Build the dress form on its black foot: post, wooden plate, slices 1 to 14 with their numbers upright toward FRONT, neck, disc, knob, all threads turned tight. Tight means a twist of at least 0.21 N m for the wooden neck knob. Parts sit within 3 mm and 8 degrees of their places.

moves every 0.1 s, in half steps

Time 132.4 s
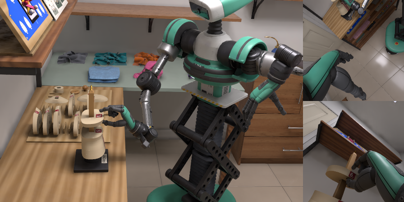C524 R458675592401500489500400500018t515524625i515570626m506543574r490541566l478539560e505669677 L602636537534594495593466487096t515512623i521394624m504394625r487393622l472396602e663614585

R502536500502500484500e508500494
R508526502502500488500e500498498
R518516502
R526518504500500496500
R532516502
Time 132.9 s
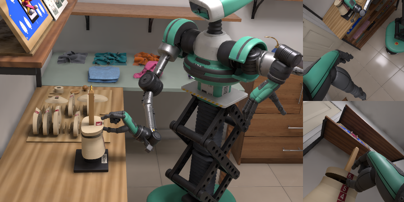C524 R461682593401509489491400499018t515524625i515570626m506543574r490541566l478539560e507669676 L602636537534594495593466487096t515512623i521394624m504394625r487393622l472396602e663614585

R530514504
R518508502
R506504502
hold
hold
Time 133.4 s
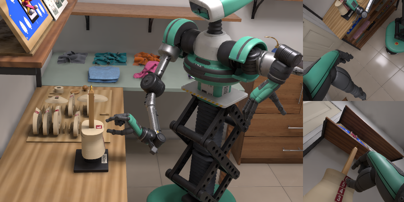C524 R465684593401509489491400499018t515524625i515570626m506543574r490541566l478539560e509671676 L602636537534594495593466487096t515512623i521394624m504394625r487393622l472396602e663614585

R510486516
R518472534
R511462558500500494500e447520573
R495456574498500486500e445520589
R467460584498500474500e449522603
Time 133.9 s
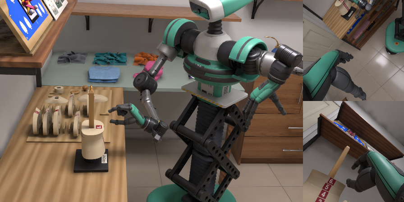C524 R466677605402516489484401499018t515524625i515570626m506543574r490541566l478539560e500674689 L602636537534594495593466487096t515512623i521394624m504394625r487393622l472396602e663614585

R445464585498500466500e459516605
R431472583497498462500
R429474579495498462500
R425482573495498462500
R423486567497498462500e467482576
